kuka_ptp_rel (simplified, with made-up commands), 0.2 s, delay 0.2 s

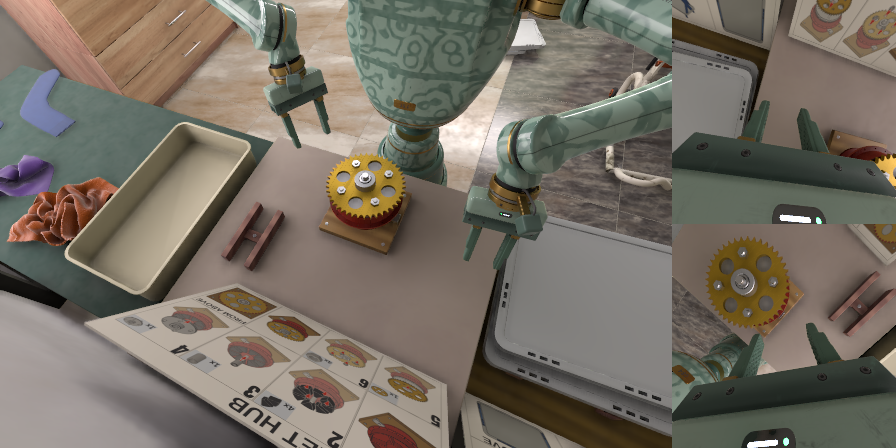R joints 118 46 -112 125 -106 67 4, 418 -121 227, 21 31 -93, 82 -57 0, 60. L joints 105 55 -107 109 -133 80 42, 535 279 186, 43 4 -90, 8 -100 0, 40. Torso joints 387. Base. Camera 842 193 755, -41 -28 -87, -43 90 -9

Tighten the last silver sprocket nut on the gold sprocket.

R: PTP_REL {A1 -0.08, A2 0.07, A3 -0.08, A4 0.00, A5 -0.09, A6 -0.16, A7 -0.26}
L: PTP_REL {A1 -0.01, A2 -0.06, A3 0.00, A4 -0.05, A5 0.01, A6 0.00, A7 0.00}
